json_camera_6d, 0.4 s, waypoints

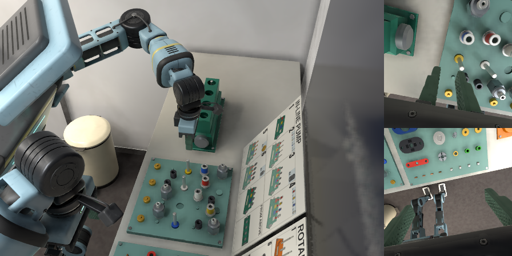R -192 199 669, 1 73 69, -17 68 -71, 110. L -6 46 1214, 1 73 69, -16 68 -71, 25. Base. Camera 982, -1 -72 -69
{"right": {"position": [-0.192, 0.199, 0.669], "rotation": [0.986, 0.108, -0.129, -0.168, 0.679, -0.715], "gripper": 0.110}, "left": {"position": [-0.006, 0.046, 1.214], "rotation": [0.987, 0.102, -0.128, -0.163, 0.680, -0.715], "gripper": 0.025}, "base": [0.000, 0.000, 0.000]}

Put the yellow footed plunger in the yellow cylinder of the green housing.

{"right": {"position": [-0.192, 0.199, 0.669], "rotation": [0.986, 0.109, -0.129, -0.168, 0.679, -0.715], "gripper": 0.110}, "left": {"position": [-0.013, 0.082, 1.209], "rotation": [0.986, 0.100, -0.130, -0.163, 0.680, -0.715], "gripper": 0.025}, "base": [0.000, 0.000, 0.000]}
